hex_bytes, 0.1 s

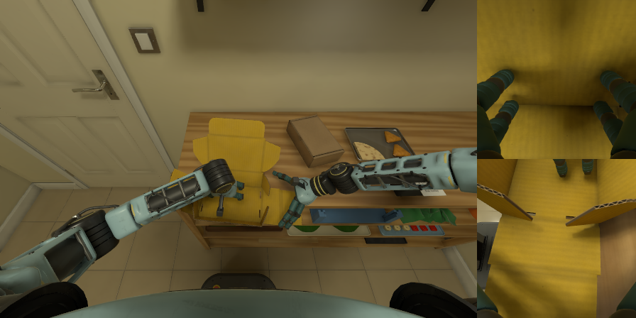R 138 610 265, -71 71 3, 0 -4 100, 112, tips 18 -91 115, 19 91 115, -19 90 116, -19 -90 116. L -44 620 296, 2 96 26, -100 0 9, 84, tips 18 51 131, 19 -49 131, -19 -50 131, -19 49 131. Base. Head 0 54. Camera 1501, 0 81 58, 100 0 0

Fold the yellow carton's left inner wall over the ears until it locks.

8008008008008008000008008008008008008008008008008008008007E87F58057EE8027A03F6800800800800800800800800800800800800800800800800800
